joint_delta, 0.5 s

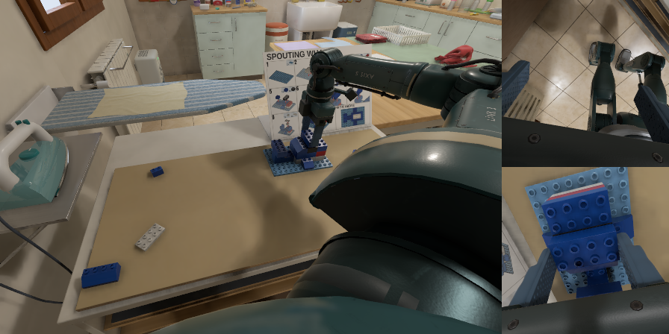R joints 64 91 -68 86 -89 85 -63, 360 -585 920, 1 0 -100, -85 53 -1, 62. L joints -6 121 33 125 -50 91 -133, 300 283 1125, 0 0 -100, 0 -100 0, 110. Torso joints 374. Base. Head -45 43. Camera 87 -57 1308, 52 -52 -68, -71 -71 0

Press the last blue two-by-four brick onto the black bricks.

R486492488488503478496489 L494510505496505496500500 T499 B500500500
